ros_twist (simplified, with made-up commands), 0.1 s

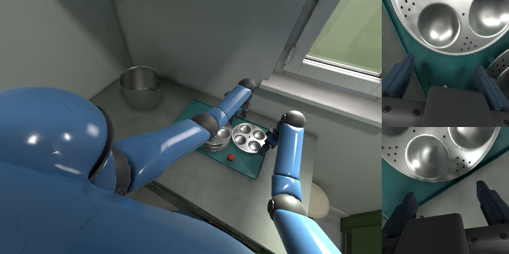R 615 -79 57, 1 3 -100, 92 -39 0, 94. L 697 116 57, -2 -6 -100, -93 38 0, 94. Base. Camera 93 39 755, 50 31 -81, 53 -85 0

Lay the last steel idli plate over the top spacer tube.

right_twist: {linear: {x: 0.000, y: 0.001, z: -0.014}, angular: {x: 0.00, y: 0.00, z: 0.00}}
right_gripper: {position: 0.094}
left_twist: {linear: {x: 0.004, y: -0.002, z: -0.013}, angular: {x: 0.00, y: 0.00, z: 0.00}}
left_gripper: {position: 0.094}
cmd_vel: {linear: {x: 0.000, y: 0.000}, angular: {z: 0.00}}
